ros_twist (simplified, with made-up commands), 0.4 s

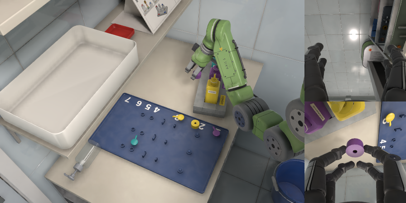R 524 -481 1026, 34 -3 -94, 11 99 1, 30, tips 18 -23 146, 18 23 146, -18 10 142, -18 -9 142. L 468 359 963, 0 0 -100, 0 -100 0, 126, tips 18 74 147, 18 -74 147, -18 -74 147, -18 74 147. Base. Camera 189 321 1873, 37 -52 -77, -86 -51 -7

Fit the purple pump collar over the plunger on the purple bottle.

right_twist: {linear: {x: -0.093, y: -0.171, z: 0.071}, angular: {x: -0.01, y: 0.00, z: 0.67}}
right_gripper: {position: 0.016}
right_thumb: {thumb_x: 0.000, thumb_y: 0.000, thumb_z: 0.000}
right_index: {index_x: 0.000, index_y: 0.000, index_z: 0.000}
right_middle: {middle_x: 0.000, middle_y: 0.000, middle_z: 0.000}
right_ring: {ring_x: 0.000, ring_y: 0.000, ring_z: 0.000}
left_twist: {linear: {x: 0.000, y: -0.001, z: 0.000}, angular: {x: 0.00, y: 0.00, z: 0.00}}
left_gripper: {position: 0.126}
left_thumb: {thumb_x: 0.000, thumb_y: 0.000, thumb_z: 0.000}
left_index: {index_x: 0.000, index_y: 0.000, index_z: 0.000}
left_middle: {middle_x: 0.000, middle_y: 0.000, middle_z: 0.000}
left_ring: {ring_x: 0.000, ring_y: 0.000, ring_z: 0.000}
cmd_vel: {linear: {x: 0.000, y: 0.000}, angular: {z: 0.000}}
